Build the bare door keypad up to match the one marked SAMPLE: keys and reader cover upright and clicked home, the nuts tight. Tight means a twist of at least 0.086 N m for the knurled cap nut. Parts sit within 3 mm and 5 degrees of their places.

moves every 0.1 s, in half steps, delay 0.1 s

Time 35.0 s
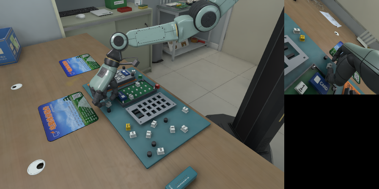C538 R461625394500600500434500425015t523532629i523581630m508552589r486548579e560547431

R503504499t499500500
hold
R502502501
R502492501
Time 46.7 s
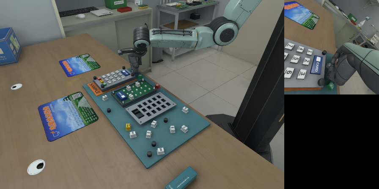C538 R488625461501600500476500597001t522540628i525568631m508552585r487549575e585564437

R500498500m500500496r499500497
R500488500
R500476500m500500497r500501497
R501462494500494500500
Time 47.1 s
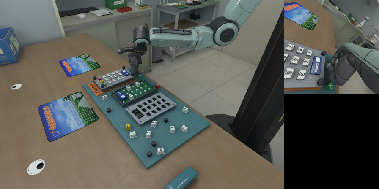C538 R488623461501600500476500597001t522540628i525568631m508552580r486549571e585564437

R504456486500484500500m500501498r500501498
R511462467500462500500
R517472447500438500500m500501498r500501499
R521486436500426500500
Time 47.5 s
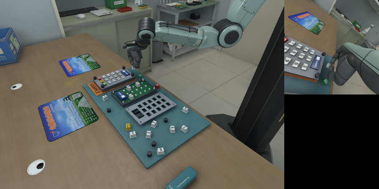C538 R489615456501600500455500590001t522540628i525568631m508553578r486550569e590566437

R522496434500422500500
R521500436499424502500
R519502439499428502500
R518502441497430501500
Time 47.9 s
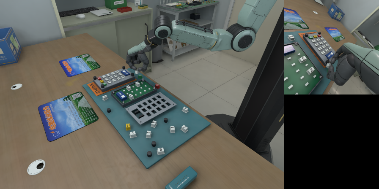C538 R494614442500600501414500551001t522540628i525568631m508553576r487551569e605571437

R518500441497432501500
R517500442497434501500
R518502445497436501500
R518500445497436501500
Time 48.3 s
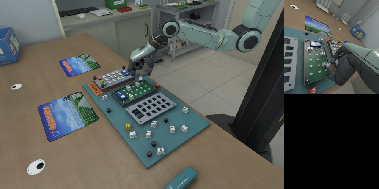C538 R497614429500600501400500502001t522540628i525568631m508553576r487551569e611573438

R516502444498434499500
R515506450498440499500
R512512458498450499500
R507518474496470500500
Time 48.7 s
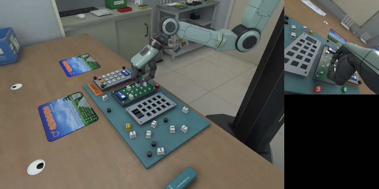C538 R501614417500600501410500457001t522540628i525568631m508553576r487551569e611573439

R505522489497488498500
R501520498
R500514500
R500508500
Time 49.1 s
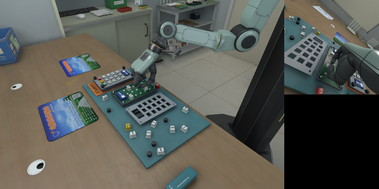C538 R501619415500600500415500448001t522540628i525568631m508553576r487551569e609573439

hold
hold
hold
R498504499505492503500
R499508497510488504500
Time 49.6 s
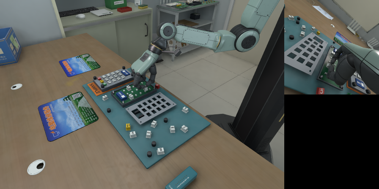C538 R501619415500600500414500448001t522540628i525568631m508553576r487551569e610573439

R499508497506492501500
R498506499
R500506500
R500508500
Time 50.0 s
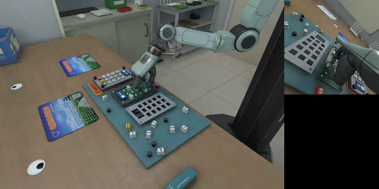C538 R501621414499600504418501443001t522540628i525568631m508553576r487551569e609572438

R500512500
R500512500
R502514501
R503516499
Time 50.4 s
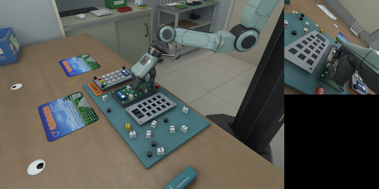C538 R501622414498600504418501443001t522540628i525568630m508553576r487551569e609572438

R501514498
hold
hold
R502508501t501502500i500498500
R502502501t500501500i500499500
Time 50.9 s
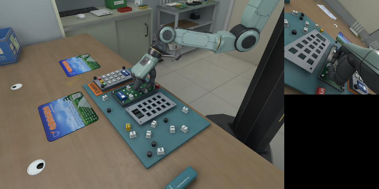C538 R501623414498600504418501443002t522540628i525568630m508553576r487551569e609572438

R501500498t500499500i500501500
R500496500
R502490501t500498500i500502500
R500486500t500497500i499504500m500500502r500499502
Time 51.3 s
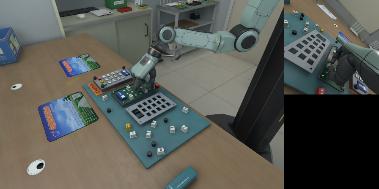C538 R501623414499600504418501443003t522539628i525569630m508553576r487551569e609573438

R501488498t500495500i499507500m500499507r500498506
R498490492t500497501i499506500m500498509r500498507
R494494464500506500500t500499501m500499509r500499507
R488496432498514499500m500500506r500500505
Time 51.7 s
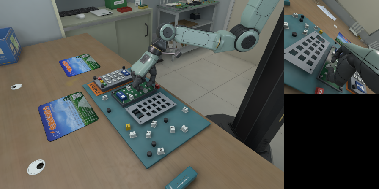C538 R501620414499600504418501443009t522535628i524575630m508552583r487549574e609572438

R483496402498520499500t500501500
R480498381498524499500m500501502r500500502
R479500374497524501500
R480500372496524502500
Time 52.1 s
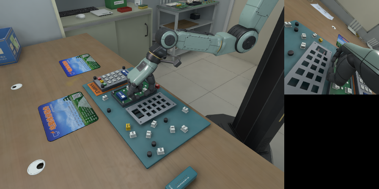C538 R497620394501600503410502456009t522536629i524576630m508552589r487549579e604571433

R479498374496526502500
R478498376496526502500
R482504390496522502500
R486512409497516501500
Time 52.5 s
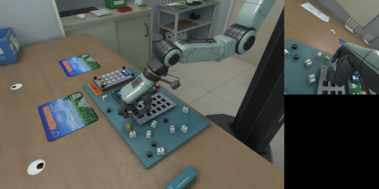C538 R492619366500600501403501474009t522536629i524576630m508553589r487549579e594566420

R493518446497510501500
R497520482
R500520500
R499514502
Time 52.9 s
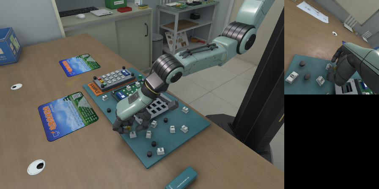C538 R490623352500600500402500482009t522536629i524576630m508553589r487549579e589562412

hold
R500502500
hold
hold
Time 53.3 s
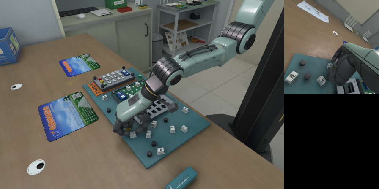C538 R490625352500600500402500482009t522536629i524576630m508553589r487549579e589562412

hold
hold
R499502502
R499504502
R499502502500502500500
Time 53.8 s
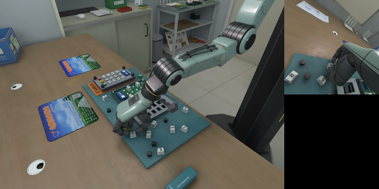C538 R490625353500600500402500482009t522536629i524576630m508553589r487549579e589562412

hold
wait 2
Rt500503500i500497500
Rt500505500i500495500
hold
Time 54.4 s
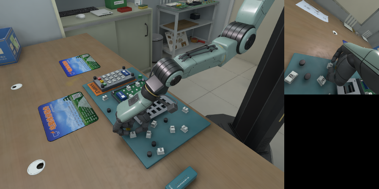C538 R490626353500600500401500483009t522536629i524576630m508553589r487549579e589562412

Ri500495500
Rt500498500i500499500
Rt501500498i501497498m500500498r500500499
Rt501502498i501497498m500499496r500500496
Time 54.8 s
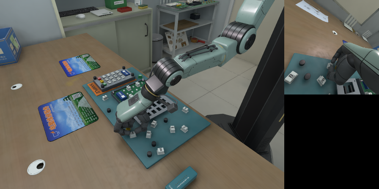C538 R490625353500600500401500483004t522539629i524572631m508553589r487549579e589562412

Rt501504498i501495498
R500494500t500504499i500496499m500500496r500500496
R500482500m500500496r500500497
R502470501500498500500m500500496r500500497
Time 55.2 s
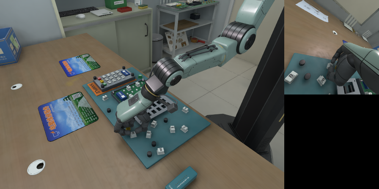C538 R490625353500600500401500483004t523538628i524571630m508552585r487549575e589562412

R500460504500494500500m500500496r500501497
R499462513500486500500
R499472528501472498500m500500497r500501497
R500486538501460498500
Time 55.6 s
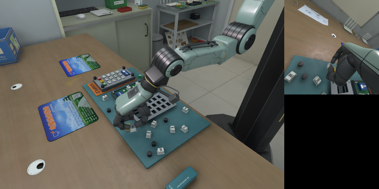C538 R490617354499600500403499477004t522538629i524571631m508552580r487550572e590563414

R500496542500456500500m500501498r500501498
R499500544500456500500
R500500545500454500500
R500500545498452499500
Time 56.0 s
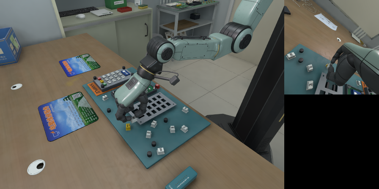C538 R490616363499600501415500448005t522538629i524571631m508553578r487551569e590565421

R499500547498452499500
R500500549501448498500
R499502551501446498500
R498502556499442497500
